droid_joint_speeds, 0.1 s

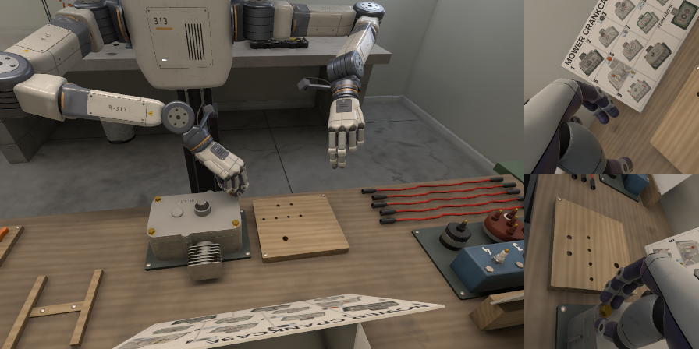R joints 82 19 -103 106 52 -45 42, 455 101 118, 2 3 -100, 48 88 4, 18, tips 16 30 125, 24 63 125, 6 63 125, -10 40 66, -21 39 60. L joints 87 93 -99 127 51 -34 24, 490 360 218, 32 10 -94, -86 44 -25, 50, tips 15 -15 124, 24 -79 126, 6 -79 125, -10 -40 66, -21 -39 60. Torso joints 784. Base. Camera 991 80 604, -76 14 -63, 16 99 3

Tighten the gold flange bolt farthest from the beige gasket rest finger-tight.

[0.29, -0.09, -0.31, -0.38, 1.80, 0.61, -2.24, 0.82, 0.000, 0.000, 0.000, 0.000, 0.000, 0.000, 0.000, 0.000, 0.000, 0.000, 0.000, 0.000, 0.000, 0.000, 0.000, 0.00, 0.00, 0.00, 0.02, -0.02, -0.02, 0.03, 0.48, 0.000, 0.000, 0.000, 0.000, 0.000, 0.000, 0.000, 0.000, 0.000, 0.000, 0.000, 0.000, 0.000, 0.000, 0.000, 0.001, 0.000, 0.000, 0.00]
